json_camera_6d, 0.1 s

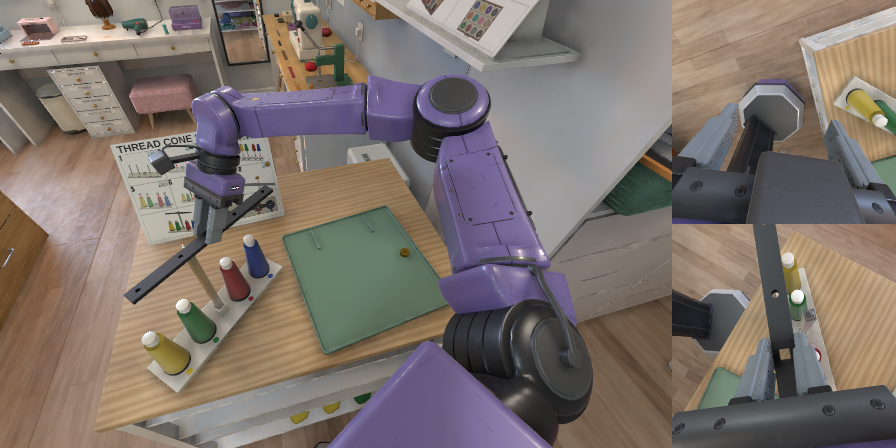R -236 16 550, -28 89 37, -82 -42 38, 23. L -459 266 313, -1 67 74, 23 -72 66, 94. Base. Camera 723, 0 -67 -74
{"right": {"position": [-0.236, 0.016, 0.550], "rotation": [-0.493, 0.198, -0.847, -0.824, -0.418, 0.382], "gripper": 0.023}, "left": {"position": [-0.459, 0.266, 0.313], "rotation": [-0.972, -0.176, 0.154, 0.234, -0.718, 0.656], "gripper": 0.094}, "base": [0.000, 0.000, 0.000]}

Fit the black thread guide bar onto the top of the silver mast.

{"right": {"position": [-0.280, 0.021, 0.537], "rotation": [-0.438, 0.219, -0.872, -0.862, -0.379, 0.337], "gripper": 0.000}, "left": {"position": [-0.459, 0.266, 0.313], "rotation": [-0.972, -0.176, 0.155, 0.234, -0.719, 0.655], "gripper": 0.094}, "base": [0.000, 0.000, 0.000]}
